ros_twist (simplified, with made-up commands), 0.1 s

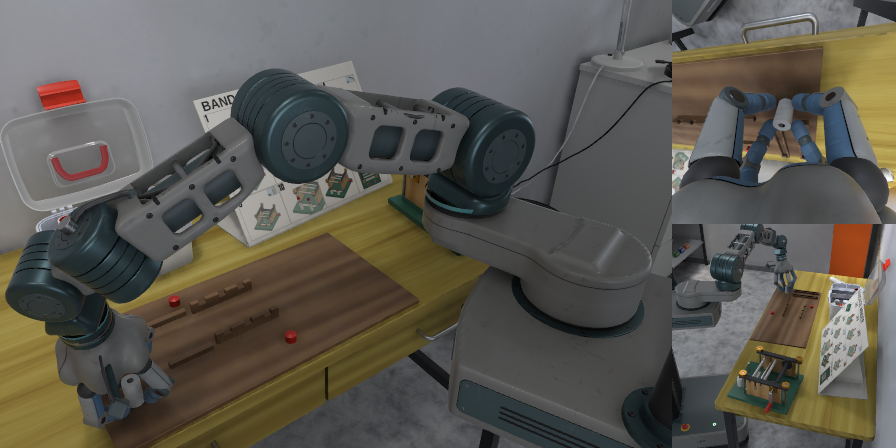R 544 322 39, 14 -28 -95, 96 27 7, 36, tips 0 -28 157, 27 0 157, 0 27 157, -27 0 158. Base. Camera 32 637 624, 44 -73 -52, -86 -52 0

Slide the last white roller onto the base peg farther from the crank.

twist: {linear: {x: 0.000, y: 0.000, z: 0.000}, angular: {x: 0.00, y: 0.00, z: 0.00}}
gripper: {position: 0.028}
thumb: {thumb_x: 0.000, thumb_y: 0.025, thumb_z: 0.000}
index: {index_x: -0.025, index_y: 0.000, index_z: 0.000}
middle: {middle_x: 0.000, middle_y: -0.021, middle_z: 0.000}
ring: {ring_x: 0.025, ring_y: 0.000, ring_z: 0.000}
cmd_vel: {linear: {x: 0.000, y: 0.000}, angular: {z: 0.00}}
